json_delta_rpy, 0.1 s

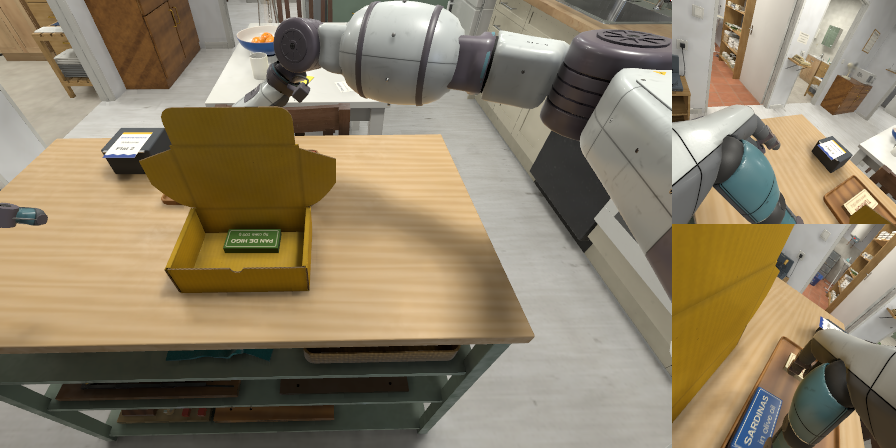R 817 -120 107, 0 -1 -100, 41 91 -1, 80, tips 22 -12 152, 21 123 155, 9 54 92. L 664 242 244, 54 -56 -62, -70 -71 4, 83, tips 21 14 152, 22 -125 154, 8 -54 93. Base. Camera 217 -33 516, 63 -28 -72, -41 -91 0

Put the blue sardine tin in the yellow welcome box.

{"right": {"position": {"x": 0.0, "y": -0.2, "z": -5.4}, "grip": 0.68}}
